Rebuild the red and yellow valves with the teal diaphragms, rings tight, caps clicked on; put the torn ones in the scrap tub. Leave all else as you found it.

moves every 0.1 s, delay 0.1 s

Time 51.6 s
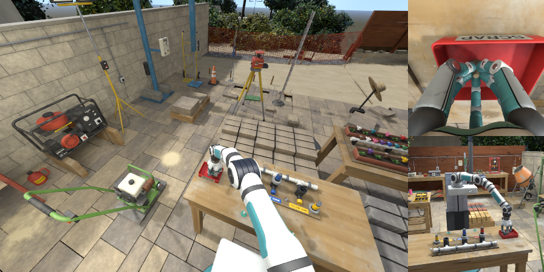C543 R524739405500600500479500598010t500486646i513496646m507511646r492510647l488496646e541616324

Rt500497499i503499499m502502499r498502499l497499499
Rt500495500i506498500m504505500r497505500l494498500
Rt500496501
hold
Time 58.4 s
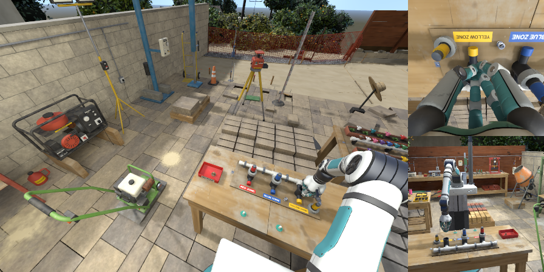C543 R657711354499600499479501598000t500493648i512496649m506506651r494505651l488495649e609577297

R517502527
R510507516i493504495r504493496l508504495
R504505506m497492496r503493496
R501501501i493504495l507504495
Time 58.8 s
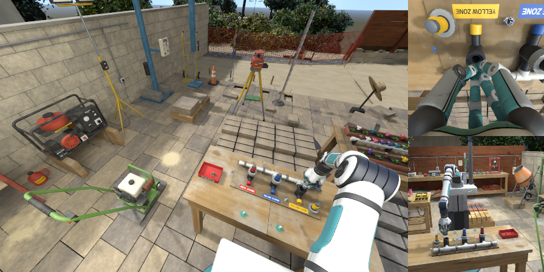C543 R663713365499600499479501598000t500493648i512496649m506505651r494504650l487495649e611588302

Ri493504495l507505495
hold
R499498498t500506497i494505496r502494497l507505496
R495494495t500500498i499503497m501498498r498499498l502503497
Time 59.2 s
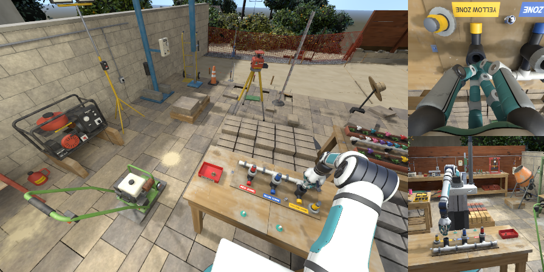C543 R663713365500600500479500598000t500492648i513495648m506504650r494503650l487495648e612589302

R490490489t500491499i508500498m508507499r491508499l492500498
R480490480t500484499i514498499m514516499r486516499l486499499
R471494471t500485500m512514497r488514497l487498499
R466499465m507510498r493510498l493498500
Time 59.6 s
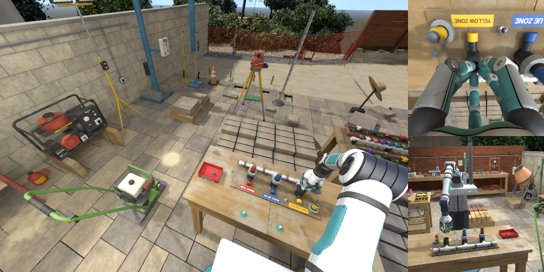C543 R657710359500600500479500598021t500481646i522495646m513512649r486512649l478494647e609582300

R464503463t500497500i502499500r498505498l498499500
R463506462m499502499r501502500l501500500
R464507463i498500500r502501500l502500500
R464509463
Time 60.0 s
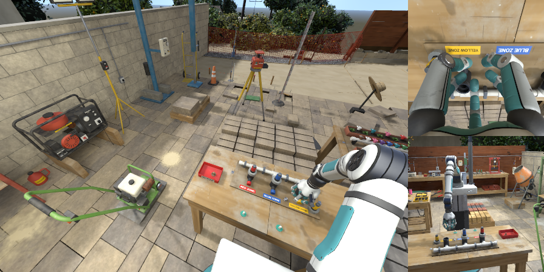C543 R642712344500600500479500598034t500476646i526493647m517519647r483519647l474493647e604569295

R464510463i498500500m499500500r502500500l502500500
R464511463m499500500
R465512464
R467513466t500501500i499500500m499500500r501500500
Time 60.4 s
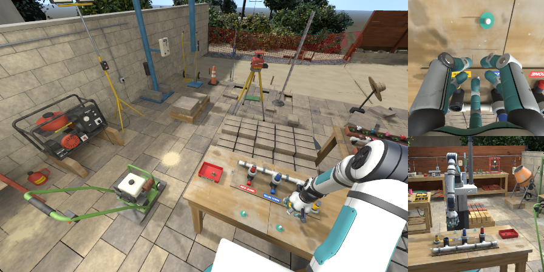C543 R626717328500600500479500598033t500476646i524493647m516519646r485519647l476493647e600563293

R470514469m499500500l501500500
R478513477
R487510485i499500500m499500500r501500500
R494506493
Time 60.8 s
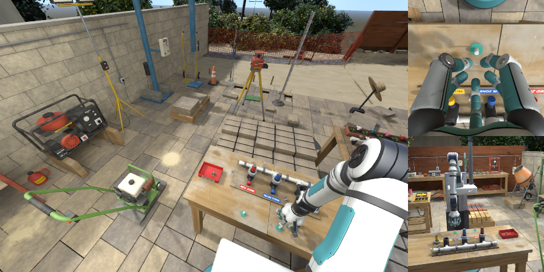C543 R615722317500600500479500598032t500477646i524493647m515519646r485519647l477493647e598562293

hold
hold
hold
R501508498
R502518497
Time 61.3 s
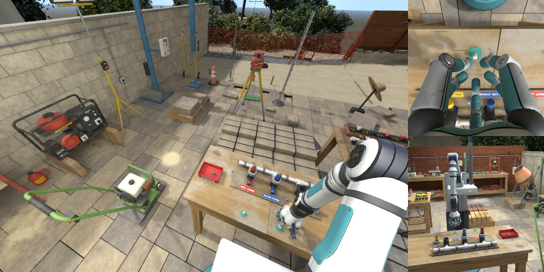C543 R614724316500600500479500598031t500477646i523493647m514519646r486519647l477493647e598563294

R502528498
R500532499t500501500i498500500m499499500r501498500l502500500
R500528499t500505500i494501500m497496500r503496500l505501500
R500520499t500508500i491502500m495494500r505493500l508502500
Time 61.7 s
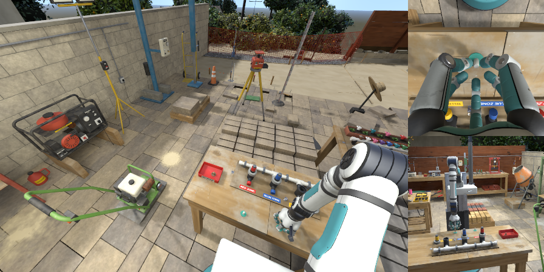C543 R614735316499600500479500598031t500477646i523493647m514519646r486519647l477493647e603572299

R500510499t500510500i490503500m494492500r507491500l510503500
Rt500505500i494502500m497496500r504495500l505502500
Rt500505500i494502499m497495500r504495499l506502500
Rt500502499i495502498m498497498r503496498l504501498
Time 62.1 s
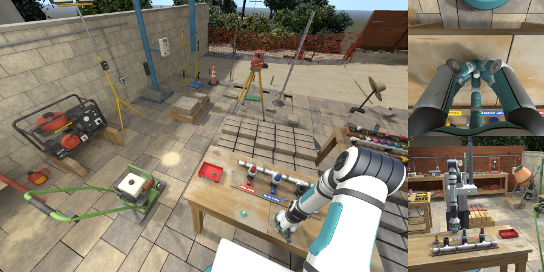C543 R614740316500600500479500598012t500486647i513496647m509512647r492511647l486495647e604577301

R500499499t500507496i489504493m494492494r507491493l510503494
Rt500511493i484505489m490487490r510486489l515505490
Rt500512493i482506488m490487490r511485488l516505489
R500497499i483505489l515505490
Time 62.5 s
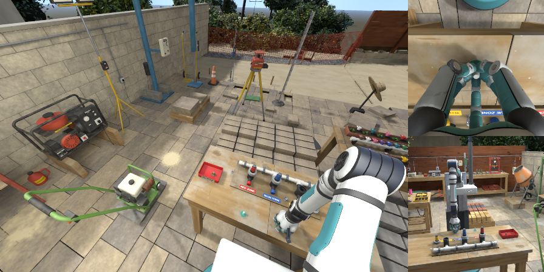C543 R614740316500600500479500598007t500489646i511496646m507510645r493509646l489496646e604577301

R502490500m491488491
R505482504
R513475513
R523471523
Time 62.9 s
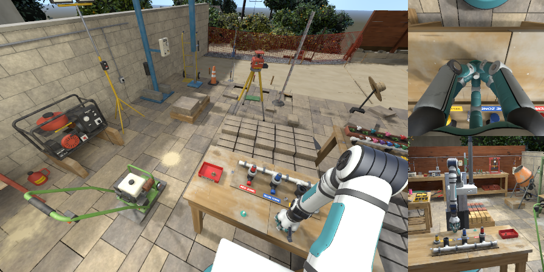C543 R615736317500600500479500598007t500489646i511496646m507509645r493509646l489497645e603574300

R531471530
R534473534
R536475536
R537477536
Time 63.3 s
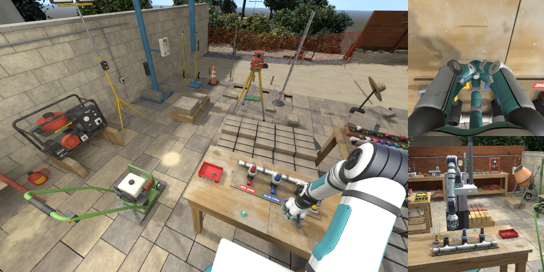C543 R627724329500600500479500598007t500489646i511496646m507509645r493509646l489497645e603569296

R537479536
R538480537
R538482538
R538484538
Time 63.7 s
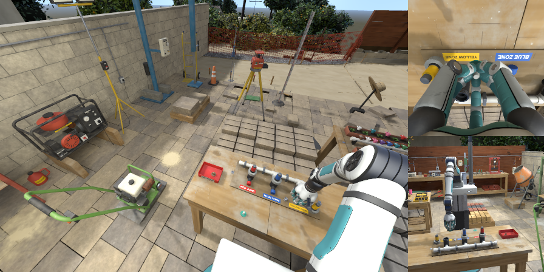C543 R644715345499600499479500598007t500489646i511496646m507509645r493509646l489497645e605572297

R537489537
R534494533
R524502524
R514507514
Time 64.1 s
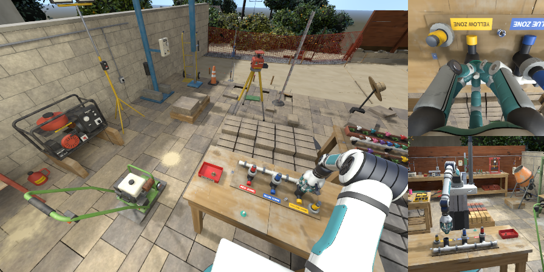C543 R659711361499600499479501598007t500489646i511496646m507509645r493509646l489497645e610583300

R506505506
R501501501
hold
Rm492488492l514505491
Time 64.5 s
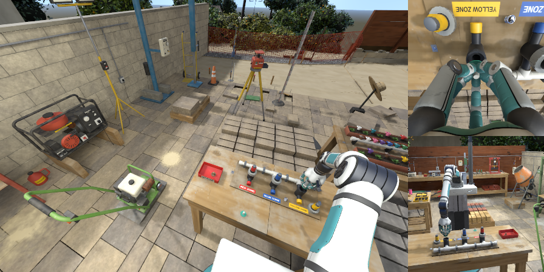C543 R663713365499600499479500598007t500489646i511496646m507509645r493509646l489497645e612589302

R500500499
R500506499
R500512499
R499515499
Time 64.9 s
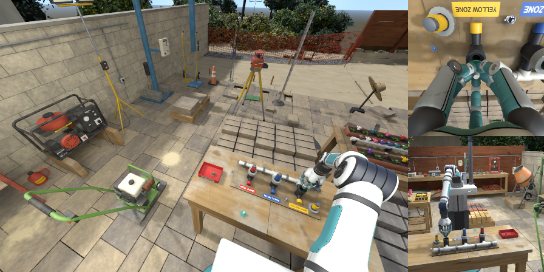C543 R663714365500600500479500598007t500489646i511496646m507509645r493509646l489497645e612590302

R500514499
R499513499
R500511499
R499506499
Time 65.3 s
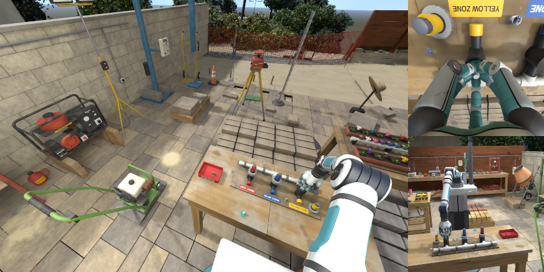C543 R663721365500600500479500598007t500489646i511496646m507509645r493509646l489497645e613594303

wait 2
R500499499
Rt500508495i487504492m494491494r508488492l511503494
Rt500503498i495501497m498497498r503496497l504501498
Rt500499500i501500500m500501500r500501500l499500500
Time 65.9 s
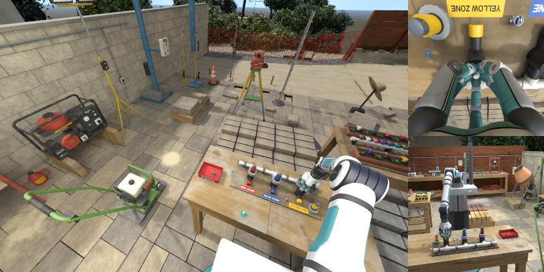C543 R663722365500600500479500598007t500489646i511496646m507509645r493509646l489496646e613596304

hold
Rt500499500m500501500r500501500
Ri501500500m501500500r499501500l499500500
Rt500497500i503499500m502502500r498502500l497499500
Rt500495500i506498500m503505500r496505500l494498500
Rt500495500i507498500m504506500r495506500l493498500
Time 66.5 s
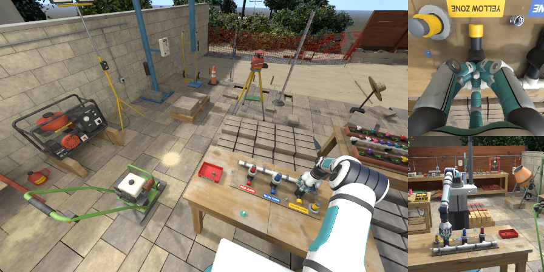C543 R663722365500600500479500598011t500486646i513496646m508511646r492511646l487496646e613595304

Rt500495501i507498500m504506501r495507501l493498501
R500499499t500495502i507498501m504506502r495506502l493498502
R500492499t500494502m504506502r496506502l494498502
R500484499t500492502i507498502m505507502r495507502l492497502
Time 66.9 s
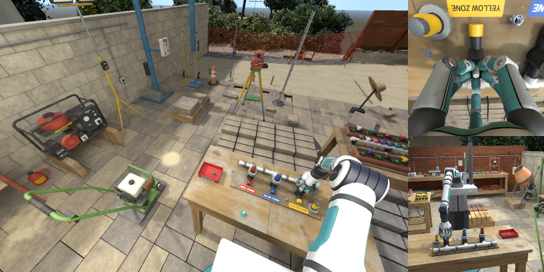C543 R663722365500600500479500598021t500482646i519494645m511515645r489515645l482494645e613595304

R499477498t500493501i505498501
R496477497t500497499i502499500m501501500r499502500l498499500
R488485495r500499500l501500500
R478496491
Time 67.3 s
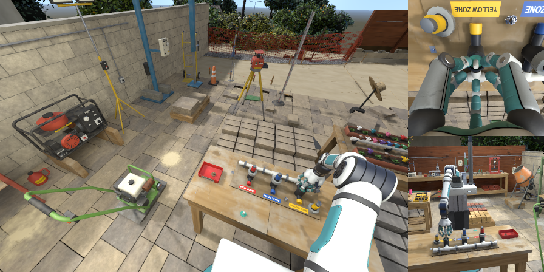C543 R663714365500600500479500598037t500474647i525492647m516521647r484521647l475492647e611589302

R468505486t500501500r501499500
R461511483
R459515483
R463517485
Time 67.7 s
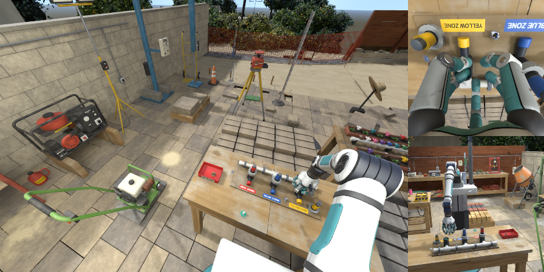C543 R650715360500600500479500598035t500475646i524492646m515521647r485520647l476492647e607581302

R472515488
R483511492
R492505496
hold
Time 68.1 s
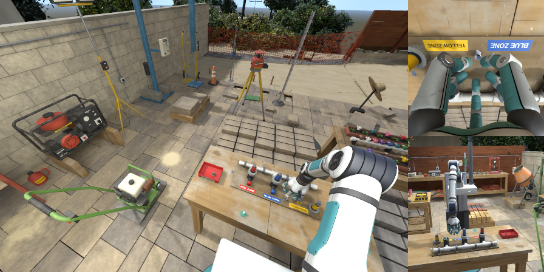C543 R638722355500600500479500598034t500475646i524492646m515521647r485520647l476492647e603579303

R500499499
hold
R500501499
R500508499
R500516500
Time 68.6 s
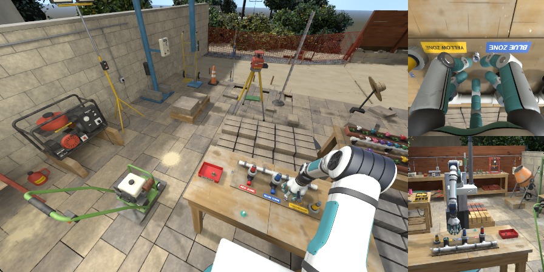C543 R637723355500600500479500598034t500475646i524492646m515521647r485520647l476492647e603579303

R500524500
R500529499t500501500i499501500m498498500r501498500l502501500
R500526499t500505500i495502500m496495500r503495500l506502500
R500518498t500508500i492503500m495493500r505493500l509503500
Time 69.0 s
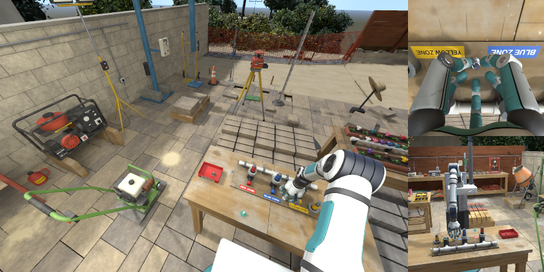C543 R637733355500600499479500598034t500476646i524492646m515520647r486520647l477492647e605587306

R500508499t500510500i490503500m494491499r507491499
Rt500505500i495501500m496495499r504495499l506502499
R500499499t500505500i495502500m496495499r503496499l505502499
Rt500503498i496501497m497496497r503496497l505502497
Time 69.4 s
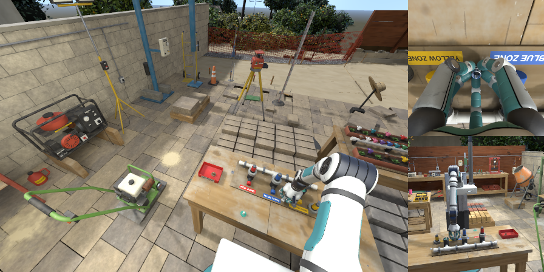C543 R637738355500600500479500598016t500484647i516495647m510513647r491512647l485495647e606591307

Rt500509495i488504493m493490493r508490493l512504493
Rt500513491i481506487m488484487r512483487l518506487
Rt500514491i480506487m488483487r513483487l519506487
R500498499i481506488l518506488
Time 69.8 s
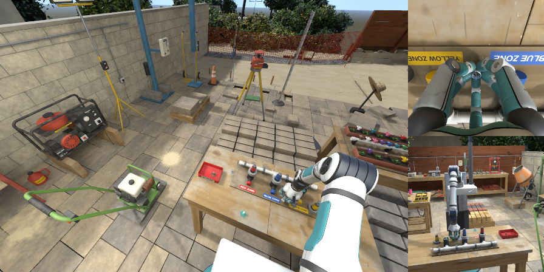C543 R637738355500600500479500598012t500486646i514496646m509512646r492511646l487496646e606591307

R502491500
R505482501m487484487
R514472505
R524466508
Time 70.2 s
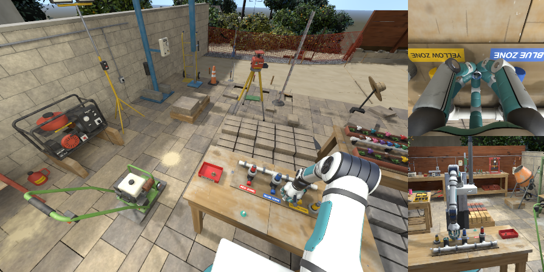C543 R638734356500600500479500598012t500486646i514496646m509511646r492511646l488496645e605588306

R533462511
R536462512
R536465513
R534471512
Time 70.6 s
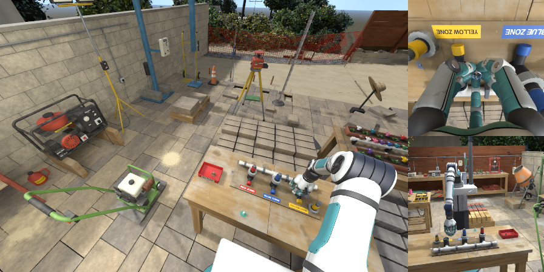C543 R651719360500600500479500598012t500486646i514496646m509512646r492511646l488496645e608584303

R526482509
R518492506
R508499502
R502500500i480505488r513485487l517505489
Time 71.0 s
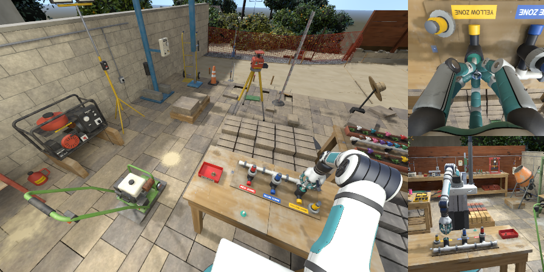C543 R663711365499600500479500598012t500486646i514496646m509512646r492511646l488496645e611587301

hold
hold
hold
hold
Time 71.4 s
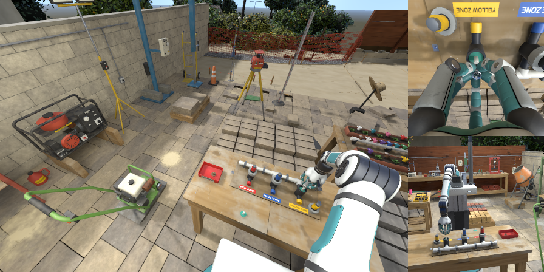C543 R663711365500600500479500598012t500486646i514496646m509511646r492511646l488496645e611587302

R500506499
R500513499
R500518499
R500519499r514486488l517505490
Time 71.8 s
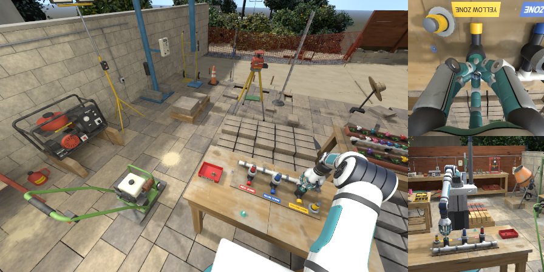C543 R663715365500600500479500598012t500486646i514496646m509511646r492510646l488496645e612590302

R500516499
R499512499
R499506499
hold
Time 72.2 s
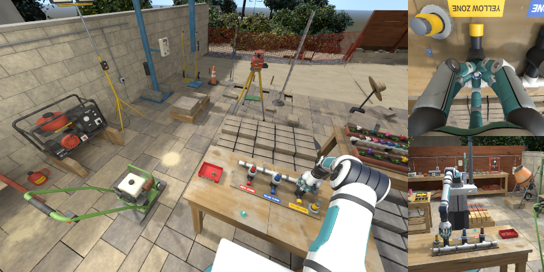C543 R663722365500600500479500598012t500486646i514496646m509511646r493511646l488496646e613595303

hold
Rt500510494i485503491m489488490r510488491l513504492
R500499499t500504498i495501497m496496497r504496497l504501497
Rt500499500i501500500m501500500r500501500l499500500
hold
Rt500499500m500501500r500501500
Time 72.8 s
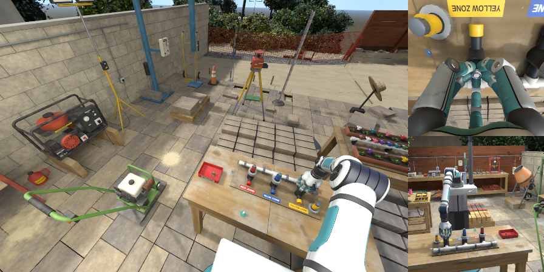C543 R663722365500600500479500598015t500485646i516495646m510512646r492512646l486495646e613595303

Ri500500499l499500500
Rt500497499i502499499m501502499r498502499l497499499
Rt500495500i505498500m503504500r496505500l494498500
Rt500494500m503504500r496505500
Rt500494501i503499501
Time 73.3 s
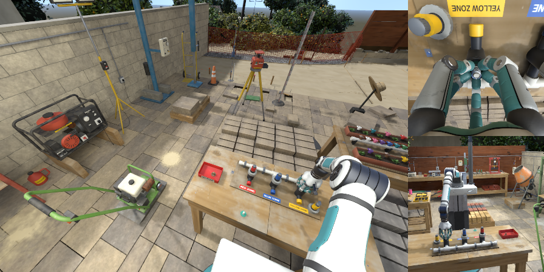C543 R663722365500600500479500598021t500482645i519494646m512515646r490515646l483494645e613595303

R500498499t500493502i502499501m502504501r497504501l496499501
R500490499t500491502i505498501m504507501r495506501l492498501
R500480499t500490501i508497501m505509501r494508501l490497501
R500475496t500494500i508497500m505507500
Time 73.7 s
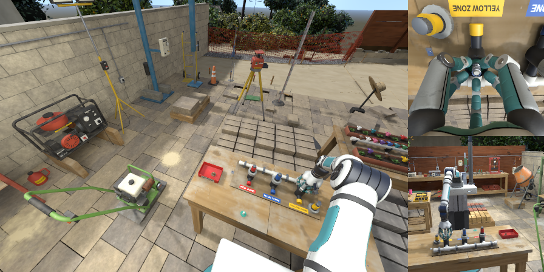C543 R663719365500600500479500598036t500473647i523492647m515520647r485520646l477493646e613594303

R502477491m503503500
R508483479i503499500m501501500
R515490466t500501500i501500500
R519496455
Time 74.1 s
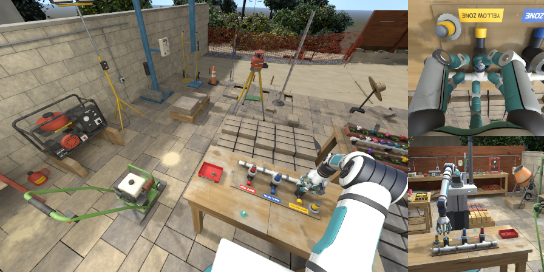C543 R666711359500600500479500598046t500468647i529490647m518525647r482525647l471491647e613586300

R520500454
R515503463
R510505475
R504503488
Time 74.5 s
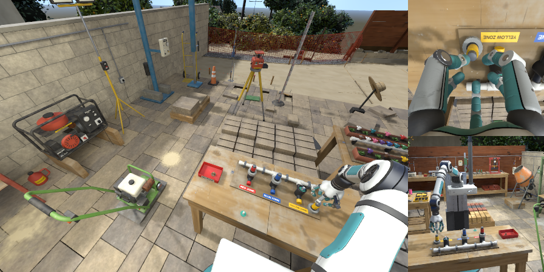C543 R673711343499600500479500598046t500469647i529490647m518525647r482525647l471491647e617580292

hold
hold
hold
hold
